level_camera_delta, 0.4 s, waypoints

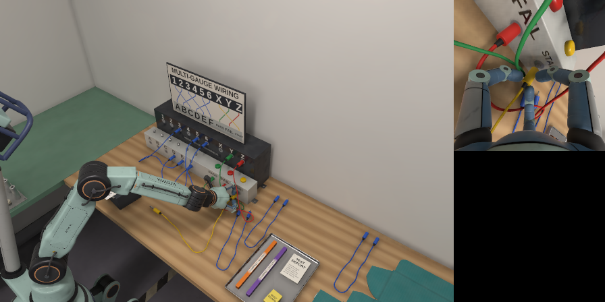R -5 1140 1043, 54 62 57, 84 -40 -37, 23, tips 0 -20 133, 17 10 133, -17 10 132. Base. Camera 1186, -2 65 76, 100 3 0

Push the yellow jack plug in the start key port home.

R492505492500494500499t500501500i501500501m500500500
